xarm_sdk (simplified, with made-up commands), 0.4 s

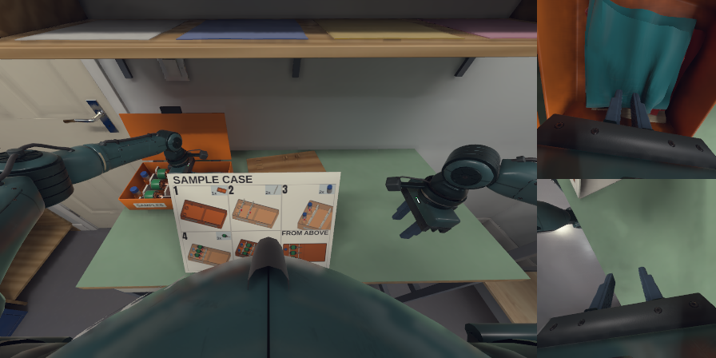R 329 -345 154, 0 0 -100, 100 -9 0, 42. L 570 302 33, 0 -4 -100, -100 0 0, 16. Base. Head 0 48. Camera 108 0 576, 67 0 -74, 0 -100 0
right.set_servo_cartesian([329.0, -345.1, 154.0, -179.9, 0.0, 84.8])
right.set_gripper_position(326)
left.set_servo_cartesian([569.6, 302.2, 33.2, 179.9, -2.5, -89.8])
left.set_gripper_position(125)
base.move(0.0, 0.0, 0.0)
head.move(0.0, 47.9)

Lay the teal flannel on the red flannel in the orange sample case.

right.set_servo_cartesian([329.1, -345.1, 154.0, -179.9, 0.0, 84.8])
left.set_servo_cartesian([569.5, 301.8, 30.9, 179.4, -2.5, -90.3])
base.move(0.0, -0.2, 0.0)
head.move(0.1, 48.0)
